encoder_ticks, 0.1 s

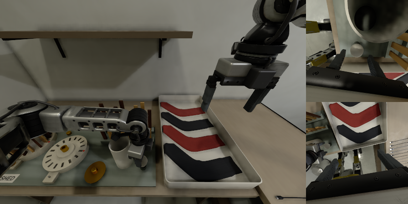R joints 130 51 -102 115 -60 98 -117, 353 -197 375, 0 0 -100, 0 -100 0, 110. L joints 77 27 -94 114 -105 86 -15, 347 53 112, 0 0 -100, 97 -22 0, 62. Torso joints 437. Base. Camera 128 2 547, 82 2 -58, 2 -100 0
3522,2631,889,3353,1368,3157,716,110,2925,2352,976,3342,858,3024,1877,62,437,0,0,2048

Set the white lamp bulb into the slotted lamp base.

3522,2631,889,3353,1368,3157,716,110,2916,2351,969,3336,846,3015,1874,62,437,0,0,2048
